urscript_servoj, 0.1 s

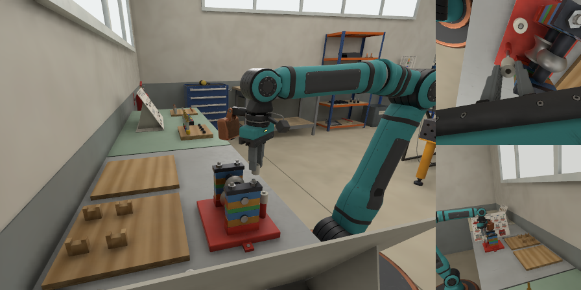R joints -1 -24 115 0 88 56, 415 6 1007, 0 0 -100, 82 57 0, 22. Base. Camera 667 551 1282, -23 -91 -34, -97 25 -1
servoj([-0.0170, -0.4113, 2.0131, -0.0021, 1.5382, 0.9830])
rq_move(203)
set_base([0.000, 0.000, 0.0000])

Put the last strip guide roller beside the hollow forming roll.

servoj([-0.0167, -0.4137, 2.0514, -0.0025, 1.5000, 0.9829])
rq_move(255)
set_base([0.000, 0.000, 0.0002])
